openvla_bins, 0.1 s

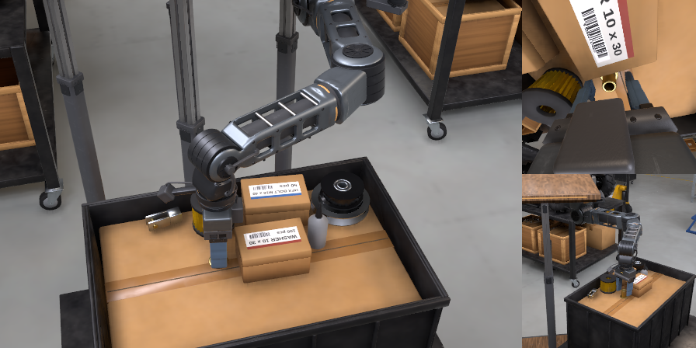R -80 138 1271, -2 75 66, 9 65 -75, 56. Camera 2028, 0 -76 -65

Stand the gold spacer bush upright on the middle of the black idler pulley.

128 128 128 128 128 128 43
